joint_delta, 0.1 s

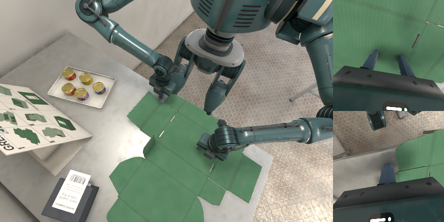R joints 67 38 -111 122 -125 72 -81, 284 -122 12, 1 0 -100, 10 99 1, 0. L joints 66 40 -95 96 68 -72 54, 433 175 15, 1 0 -100, 10 99 0, 56. Torso joints 450. Base. Camera 646 51 670, -41 -15 -90, -47 88 6

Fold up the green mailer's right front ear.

R499493502493503499500501 L489492494483493514497501 T499 B500500500
